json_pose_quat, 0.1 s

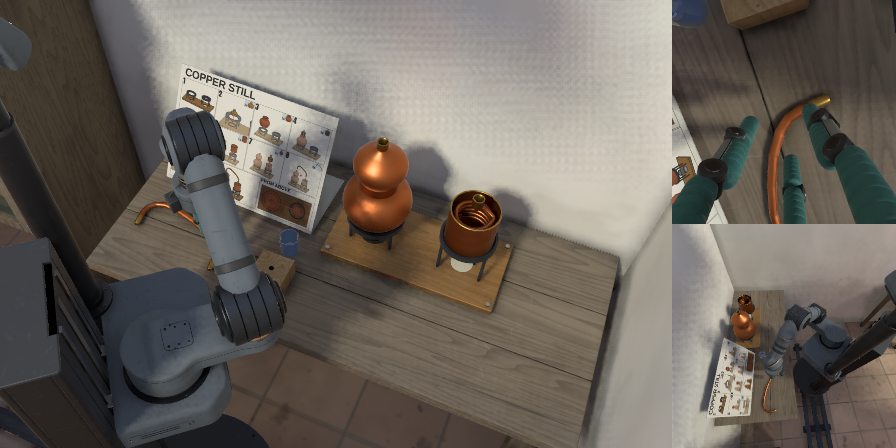R 198 385 804, 8 0 -100, -25 -97 -2, 50. Base. Camera 171 -600 2121, 18 57 -80, 95 -30 1
{"arm": {"position": [0.198, 0.385, 0.804], "rotation": [0.003, -0.991, 0.128, -0.039], "gripper": 0.050}, "base": [0.000, 0.000, 0.000]}

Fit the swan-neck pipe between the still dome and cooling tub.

{"arm": {"position": [0.179, 0.412, 0.776], "rotation": [0.002, -0.993, 0.115, -0.007]}}
